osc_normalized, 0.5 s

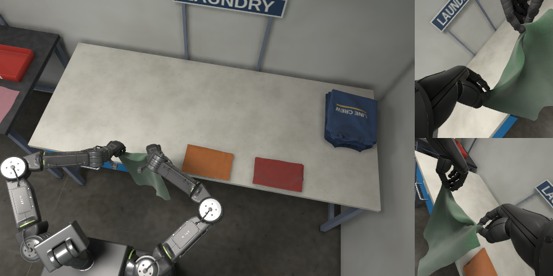R 551 -87 1104, 8 4 -100, 87 49 9, 0, tips 13 42 101, 22 52 106, 3 41 102, -11 42 102, -23 43 92. L 553 72 1070, 8 -2 -100, -96 25 -8, 0, tips 15 -37 101, 19 -51 106, 3 -49 104, -10 -44 103, -23 -45 92. Base. Camera 8 -414 2467, 45 6 -89, 17 -98 2

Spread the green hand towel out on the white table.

[0.000, -0.003, -0.005, 0.000, 0.000, 0.000, 1.00, 0.000, 0.000, 0.000, 0.000, 0.000, 0.000, 0.000, 0.000, 0.000, 0.000, 0.000, 0.000, 0.000, 0.000, 0.000, -0.004, 0.000, 0.002, 0.000, 0.000, 0.000, 1.00, 0.000, 0.000, 0.000, 0.000, 0.000, 0.000, 0.000, 0.000, 0.000, 0.000, 0.000, 0.000, 0.000, 0.000, 0.000, 0.000, 0.000, 0.000]
